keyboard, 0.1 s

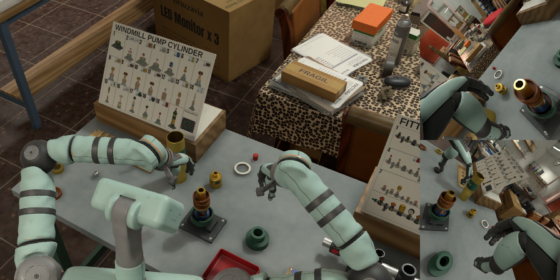R 139 974 823, 0 100 0, -26 0 97, 33, tips 13 17 104, 20 62 106, 5 62 105. L -97 1027 915, 1 100 0, -61 1 -79, 58, tips 12 -4 104, 20 -74 105, 5 -75 105. Base. Camera 1214, -1 69 72, 100 1 0

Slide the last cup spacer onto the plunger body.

L> a25 f4 w11
